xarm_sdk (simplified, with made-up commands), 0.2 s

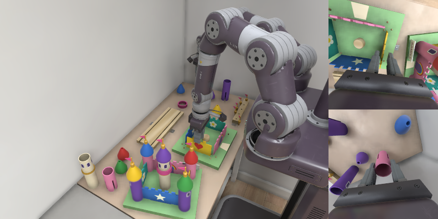R 535 -424 115, 1 0 -100, 95 -31 1, 42. L 328 62 98, -1 1 -100, 0 100 1, 24. Base. Camera 62 745 784, 44 -68 -59, -85 -52 -3
right.set_servo_cartesian([535.2, -424.0, 114.5, 179.4, -0.1, 72.1])
right.set_gripper_position(378)
left.set_servo_cartesian([328.3, 61.7, 97.7, 179.7, -0.3, -179.7])
left.set_gripper_position(218)
base.move(0.0, 0.0, 0.0)

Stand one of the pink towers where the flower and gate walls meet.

right.set_servo_cartesian([517.8, -415.0, 148.5, 179.4, -0.1, 71.4])
right.set_gripper_position(362)
left.set_servo_cartesian([351.4, 64.7, 113.7, 179.6, -0.3, -178.2])
left.set_gripper_position(498)
base.move(0.0, 0.1, 0.0)
